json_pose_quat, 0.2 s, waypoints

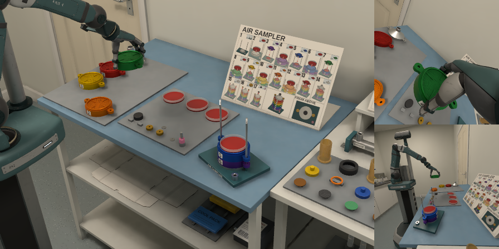R 105 532 250, 1 0 -100, 11 99 0, 96, tips 15 -6 125, 22 112 121, 4 111 123. Base. Camera 1329 -622 1085, -53 64 -56, 79 61 -6
{"arm": {"position": [0.105, 0.532, 0.250], "rotation": [0.003, 0.057, 0.998, 0.001], "gripper": 0.096, "thumb": [0.015, -0.006, 0.125], "index": [0.022, 0.112, 0.121], "middle": [0.004, 0.111, 0.123]}, "base": [0.000, 0.000, 0.000]}

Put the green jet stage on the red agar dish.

{"arm": {"position": [0.107, 0.532, 0.250], "rotation": [0.000, 0.054, 0.999, 0.004], "gripper": 0.087, "thumb": [0.017, 0.034, 0.126], "index": [0.019, 0.088, 0.126], "middle": [0.004, 0.094, 0.125]}, "base": [0.026, 0.000, -0.005]}
